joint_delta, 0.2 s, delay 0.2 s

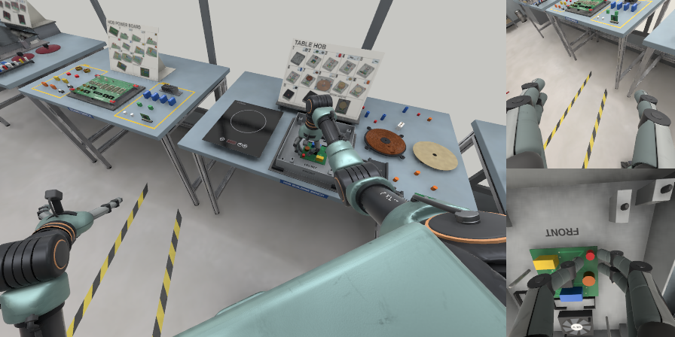R joints 38 25 57 20 -98 -58, 581 -457 902, 0 0 -100, 71 71 0, 19, tips 0 -19 146, 12 17 147, -12 18 147. L joints -6 15 139 0 -80 91, 509 294 1067, 80 13 -59, -2 -97 -24, 126, tips 0 75 145, 12 -74 147, -12 -74 147. Torso joints 782. Base. Head -22 52. Camera 123 -29 1537, 57 -23 -79, -37 -93 0

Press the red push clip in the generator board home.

R498498493498509499499t500500500i500500500m500500500 B500500500
